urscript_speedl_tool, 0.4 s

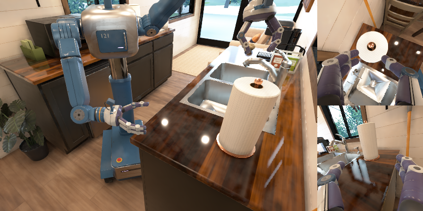R -58 416 513, 100 2 -2, -3 12 -99, 121, tips 0 -69 146, 12 68 147, -12 69 147. L 330 171 567, 7 87 -48, -97 17 17, 52, tips 0 35 145, 12 -34 147, -12 -34 147. Camera 571, 0 58 81, 100 0 0

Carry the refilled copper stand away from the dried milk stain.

halt
